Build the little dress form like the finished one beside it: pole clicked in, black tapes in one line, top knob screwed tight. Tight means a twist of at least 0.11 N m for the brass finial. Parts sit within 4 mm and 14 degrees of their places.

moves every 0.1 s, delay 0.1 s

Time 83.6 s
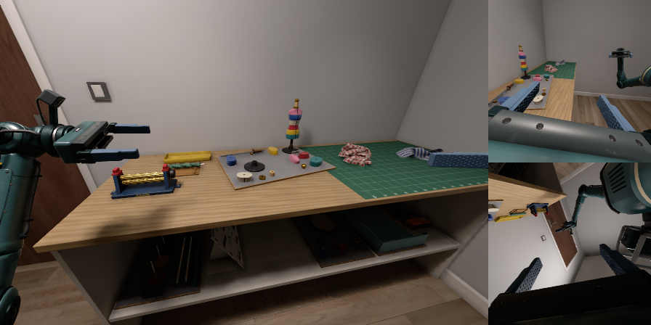C524 R569522292403506522477488403110e618590256 L441527341596508528526518405110e395581279 E498525

hold
R500498500 L500498500
R500493500e500493500 L500493500e500493500
R500487500e499487500 L500487500e500487499
R500481500e499481500 L500481500e500481500
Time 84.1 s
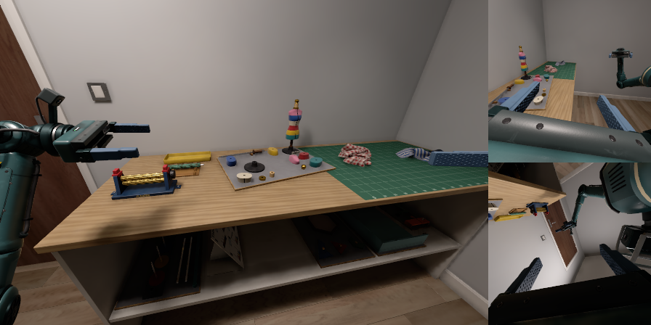C524 R569521292403506522477488403110e618590256 L441527341596508528526518405110e395582279 E498525

R500477500e502477500 L500477500e500477501
R500473500e503474501 L500474500e500475502
R500476500e501476501 L500476500e500477501
R500478500e500478500 L500477500e500478500
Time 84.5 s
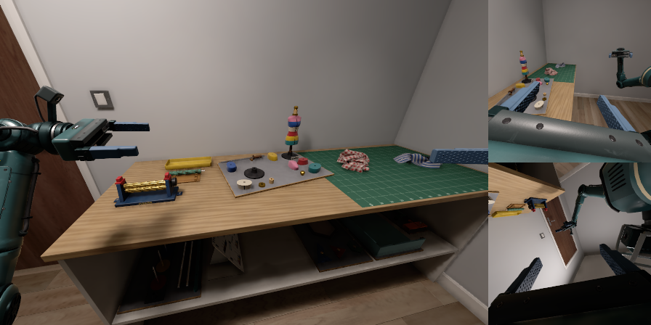C524 R569520292403507522477488403110e619588256 L441526341596508528526519405110e395580279 E498525

R500479500e500479500 L500479500e500479500
R500479500e500479500 L500479500e500479500
R500480500e500480500 L500480500e500480500
R500480500e500480500 L500480500e500480500
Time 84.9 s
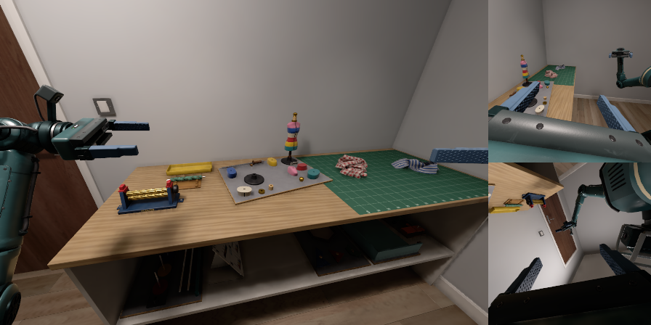C524 R569520292403506522477488403110e619588256 L441525341596508528526519405110e395580280 E498525

R500481500e499481500 L500481500e500480499
R500479500e500480500 L500479500e500479500
R500480500e500480500 L500480500e500480500
R500481500e500481500 L500481500e500481500
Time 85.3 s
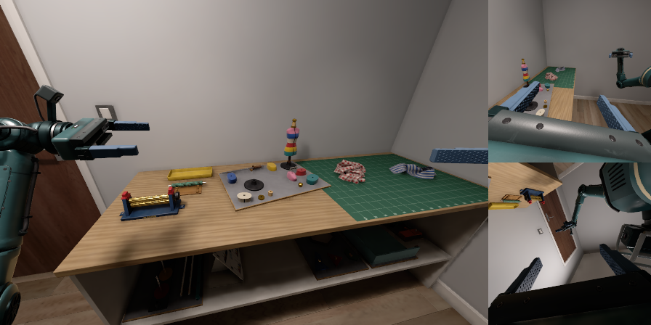C524 R569520292403506522477488403110e619588256 L441525341596508528526519405110e395580280 E498525

R500483500e499483499 L500483500e500482499
R500487500e496486498 L500487500e500484497
R500493500e496492499 L500493500e501491497
hold
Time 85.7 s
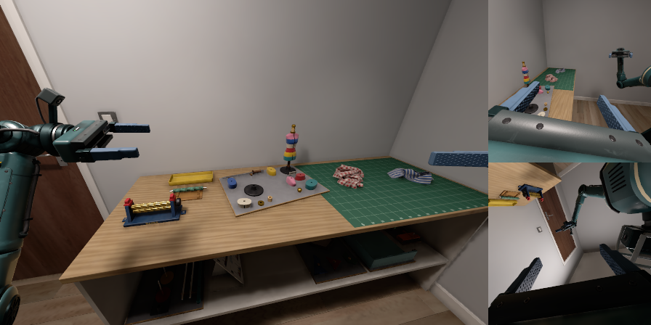C524 R569522292403506522477488403110e617590256 L441528341596508528526519405110e395581279 E498525

hold
hold
hold
hold
B501499502
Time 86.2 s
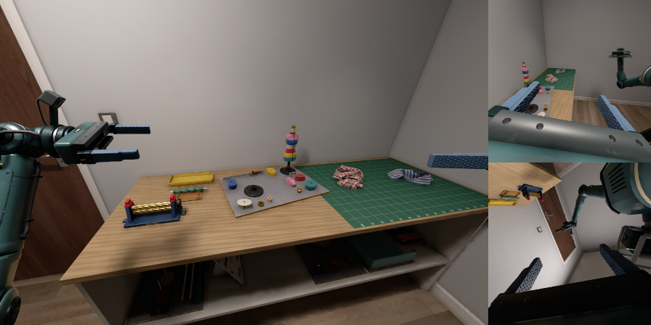C524 R569522292403506522477488403110e617590256 L441528341596508528526518405110e395581279 E498525

B502496509
B505491518
B508487526
B511483534
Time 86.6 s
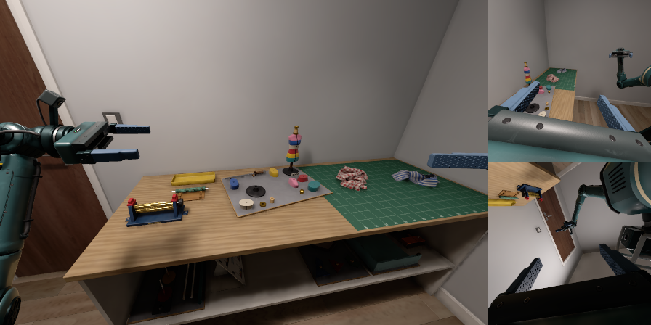C524 R569522292403506522477488403110e618590258 L441528341596508528526519405110e396581278 E498525

B513479542
B515476550
B517473556
B519471562
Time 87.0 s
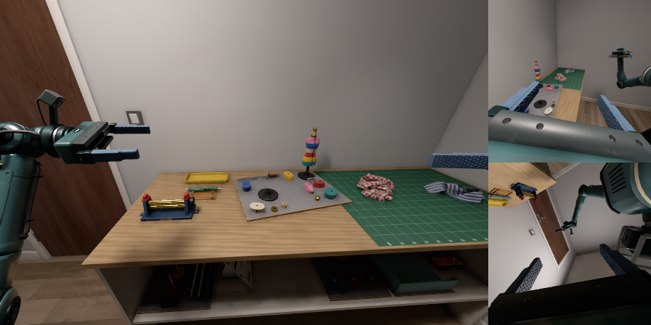C524 R569522292403506522477488403110e618590260 L441527341596508528526519405110e396581277 E498525

B520468566
B522466570
B523465573
B524465576
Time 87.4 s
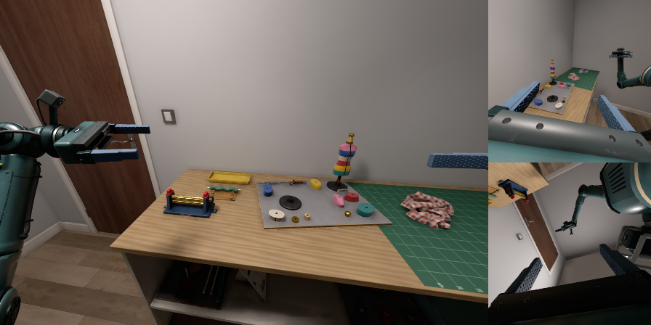C524 R569522292403506522477488403110e618590256 L441528341596508528526519405110e395581279 E498525

B524464577
B524464576
B524464575
B523465573
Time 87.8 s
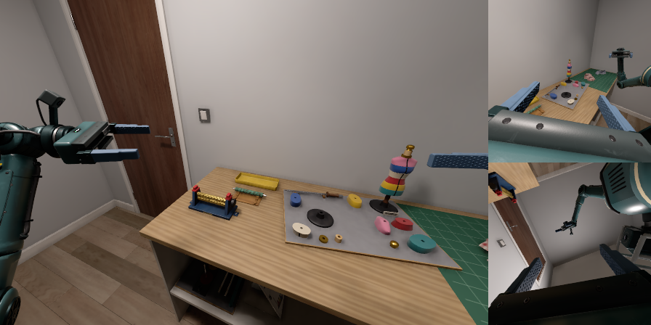C524 R569522292403506522477488403110e618590261 L441527341596508528526519405110e396581277 E498525

B522467570
B521469566
B519471561
B517473555
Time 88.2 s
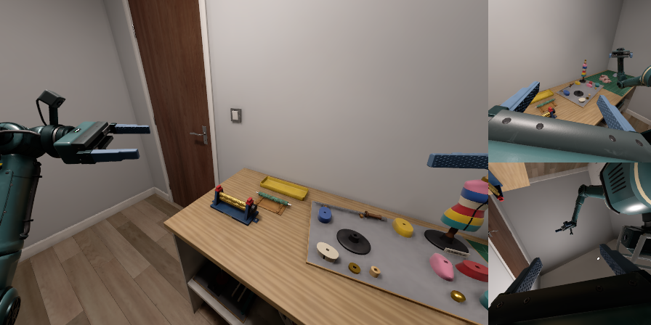C524 R569522292403506522477488403110e618590259 L441528341596508528526518405110e396581277 E498525

B514477549
B512480541
B510484533
B508488525
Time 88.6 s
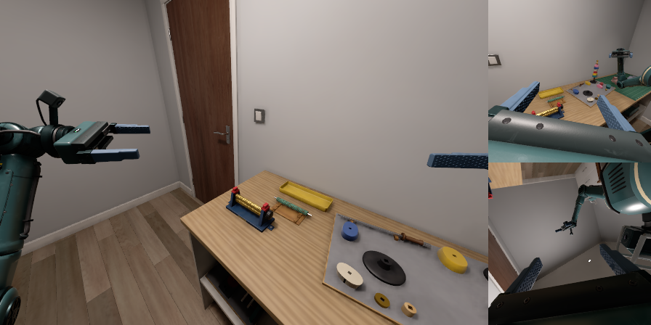C524 R569522292403506522477488403110e618590258 L441528341596508528526518405110e396581278 E498525

B505492517
B502496508
hold
hold
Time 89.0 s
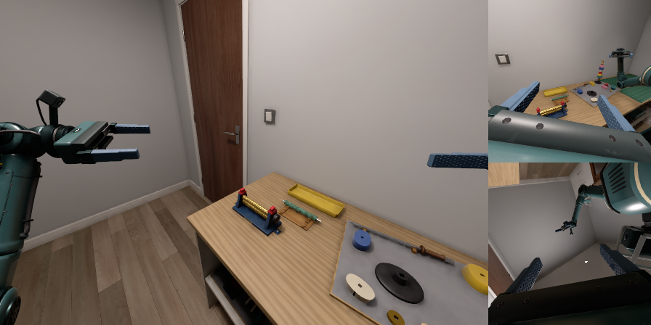C524 R569522292403506522477488403110e617590256 L441528341596508528526518405110e395581279 E498525

hold
hold
hold
E489502
E465507
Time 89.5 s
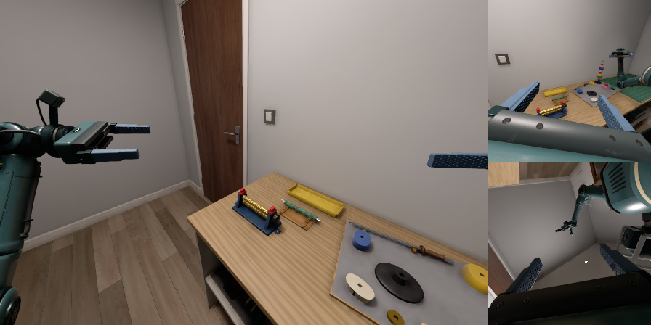C524 R569522292403506522477488403110e618590256 L441528341596508528526519405110e395581279 E498525

E432514
E399521
E375526
E362528
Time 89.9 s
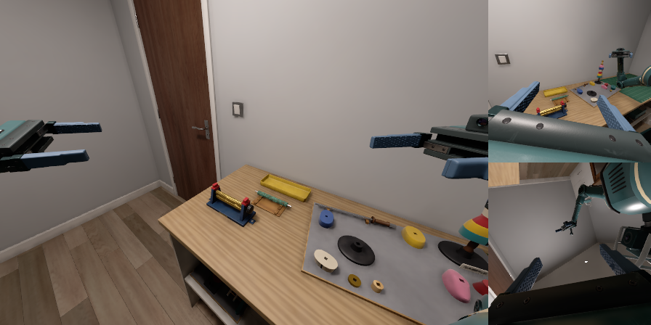C528 R546521310401506492507488401110e603588290 L410526318583508555553519417110e385580245 E480528

E363528
E378524
E405519
E441512
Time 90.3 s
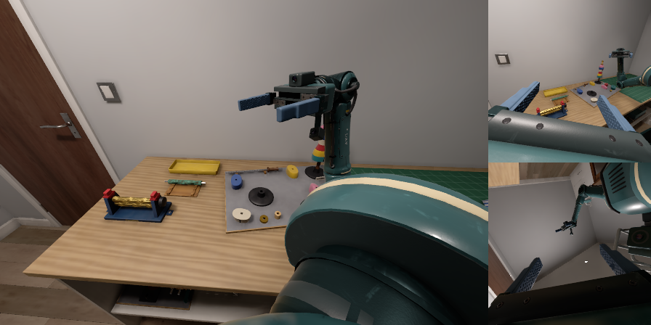C534 R499518322417506444555488417110e559586333 L377524263546508589587518454110e390577187 E451534

hold
hold
hold
hold
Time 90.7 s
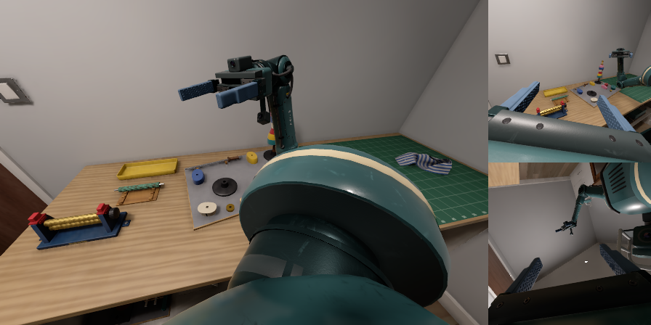C536 R480517321430506429571488430110e537585343 L372523237527508596594518472110e401577166 E439537

hold
hold
R490509499498502493460
R480517498495504486460
R476521497494505483460
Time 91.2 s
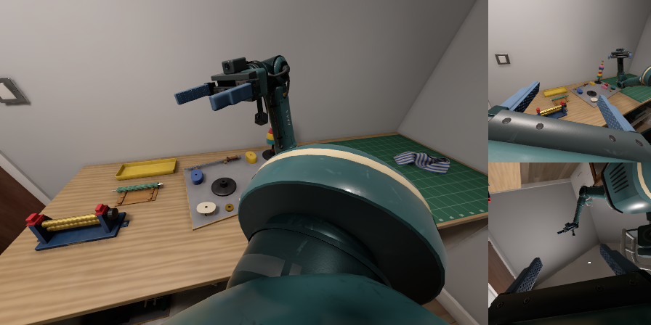C536 R476521320429511430567479429110e539585343 L372523237527508596594518472110e401577166 E439537

R476522497494505483500
R476522498495505483500
R475522499495505483460
R476522499494505483460
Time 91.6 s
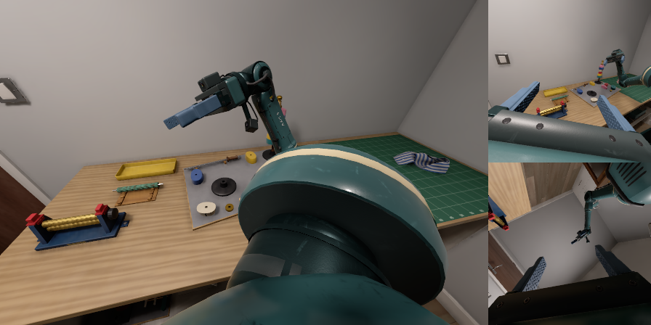C536 R465531319429524434553457427085e543581344 L372523237527508596594519472110e401576166 E439537

R477522500494505483460
R477521501494507483460
R478520502494508484460
R479519504494509484468
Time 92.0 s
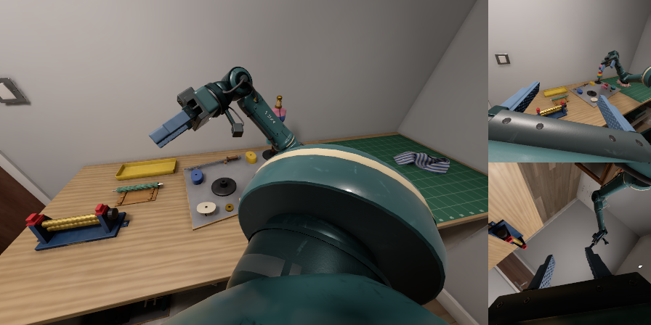C536 R455540319431536438533439428049e547573348 L372523237527508596594519472110e401576166 E439537

R479519505495510485500
R480519505495510485500
R481519506494510485500e497480508
R481519507494510485500e491487507
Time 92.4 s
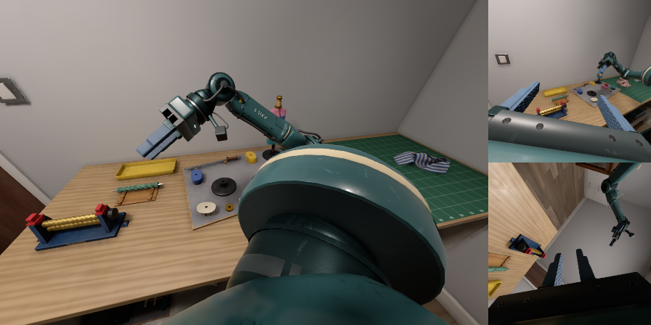C536 R446549322432547444507428431026e547563351 L372523237527508596594519472110e401577166 E439537

R481519508494510485500
R481520508494510485500
R482520509495510485500
R484519510496511486500
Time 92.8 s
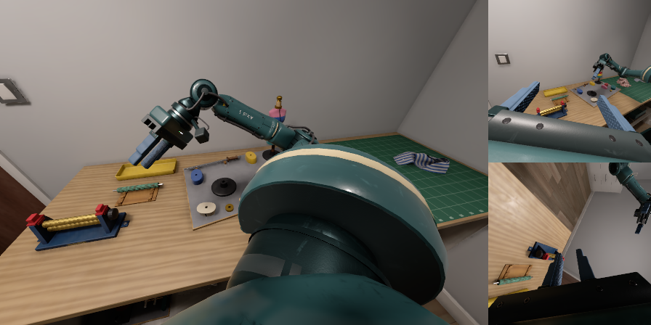C536 R438558325436558450480424438026e539562354 L372523237527508596594518472110e401577165 E439537

R485518510497513487500
R486517511498514487500
R487517512498514487500
R488517512498514488500
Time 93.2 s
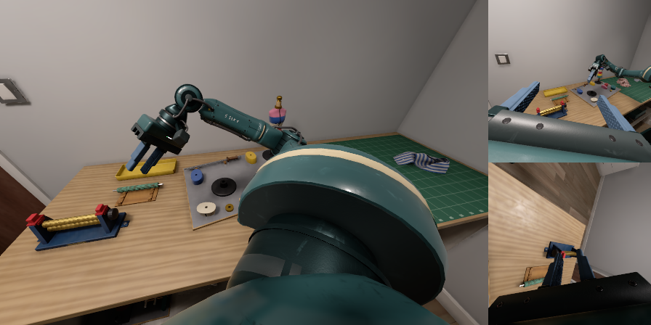C536 R432565330439568460454428448026e532563355 L372523237527508596594518472110e401577166 E439537

R489518513498514488500
R489517513498514487500
R490517514498514487500
R492517515498514487500
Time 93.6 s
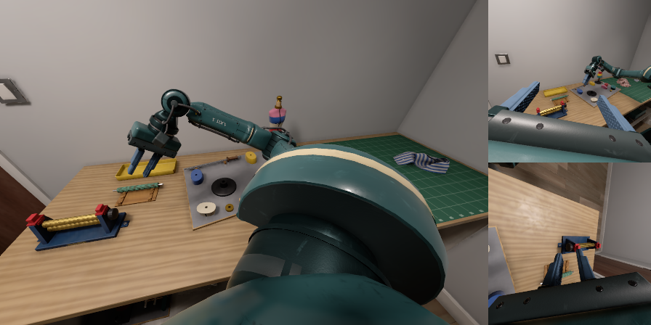C536 R427573336446578469431438463026e524563355 L372523237527508596594518472110e401577166 E439537

R493517515498514487500
R495516516499514488500
R496516517500514489500
R497516519502515490500
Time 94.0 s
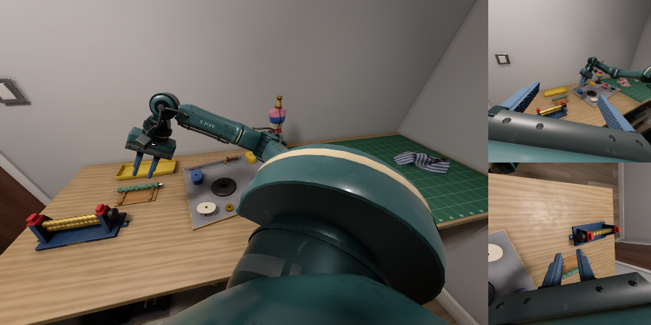C536 R425580343456587478415452481026e518563355 L372523237527508596594518472110e401577166 E439537

R498516519503516490500
R500516520504517491500
R501516521504516491500
R503515522504516490500
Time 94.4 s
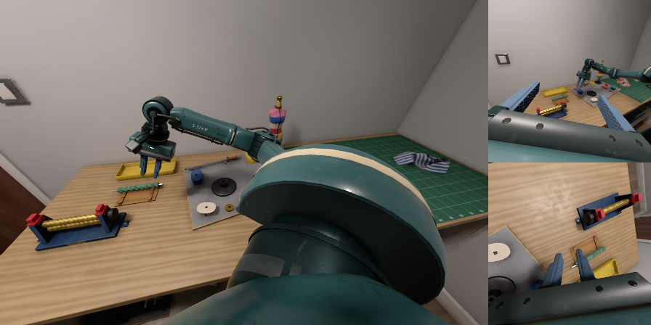C536 R425587350464593491407463498026e515563355 L372523237527508596594518472110e401577166 E439537

R503514522504516490500
R504514521504516491500
R506514521504516491500
R507513521504516491500
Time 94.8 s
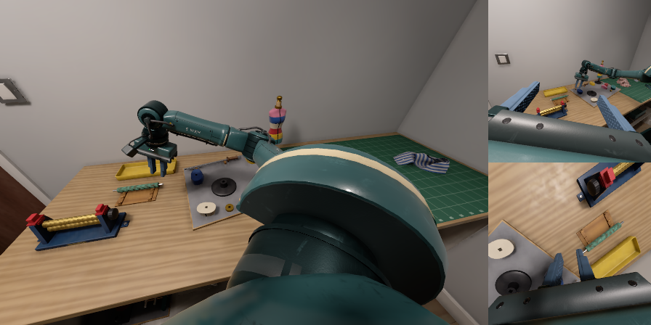C536 R427593361479598505405478522026e510562354 L372523237527508596594518472110e401577166 E439537

R508513521504516490500
R509513522504516491500
R511513523506515492500
R514513525508515493500
